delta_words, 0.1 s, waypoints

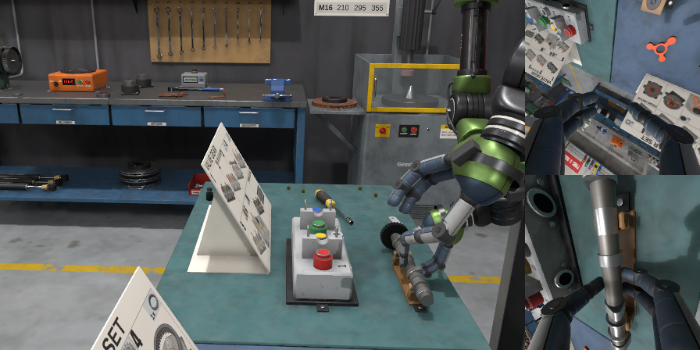R 334 538 991, -52 85 2, 85 52 -3, 18, tips 0 -18 144, 12 18 147, -12 18 146. L 193 259 605, -60 72 36, -3 42 -90, 42, tips 0 30 145, 12 -29 147, -12 -29 147. Base. Camera 585, 0 32 95, 100 -1 0

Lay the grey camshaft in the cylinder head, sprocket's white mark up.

R left 1 up 1 tipnear 1 tipright 23 close 14t500523489i500480492m500480492 L right 0 tipaway 0t500500500i500500500m500500500 B500500500
